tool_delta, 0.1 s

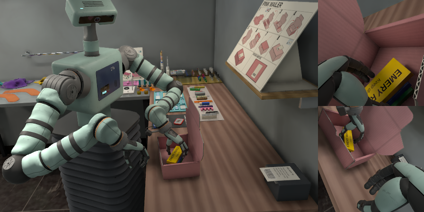R -109 539 743, 0 100 0, 92 0 39, 22, tips 12 22 104, 18 57 106, 3 56 105. L 41 650 961, 0 100 0, -91 0 41, 52, tips 13 -7 105, 18 -71 106, 3 -72 106. Base. Camera 688, -2 40 92, 100 6 0

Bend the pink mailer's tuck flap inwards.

R500500500500500500499t500500500 L497506458500500500497t500498500i500500500m500503500 B500500500
